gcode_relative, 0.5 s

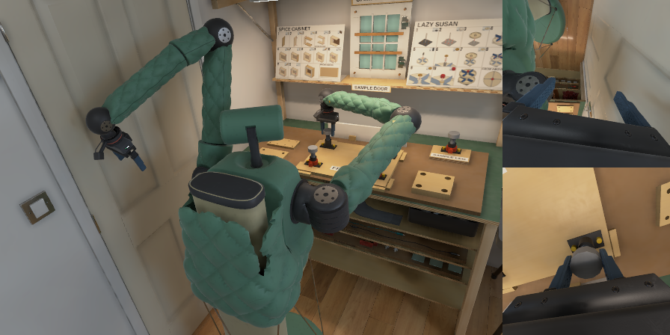R 854 61 123, 0 0 -100, 11 99 0, 49. L -120 426 426, 33 12 -94, 6 99 15, 110. Base. Camera -765 -585 991, 69 51 -51, 52 -84 -14

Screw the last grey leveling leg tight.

T1 G91 G1 X0.3 Y0.0 Z-0.9 A-0.1 B0.1 C-55.4 S38.6
